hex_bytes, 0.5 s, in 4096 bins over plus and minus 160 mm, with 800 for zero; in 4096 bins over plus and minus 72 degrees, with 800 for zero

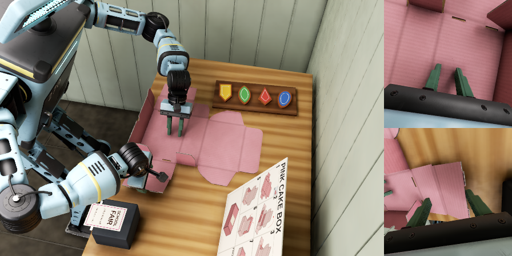R -157 1058 673, 7 95 29, -20 30 -93, 75. L -72 1100 903, -9 90 -43, -98 0 21, 30. Base. Camera 1118, 0 77 64, 100 1 0

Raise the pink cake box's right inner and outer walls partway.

80A61E5AA9647FD7FE502800800800800800800B97800800800
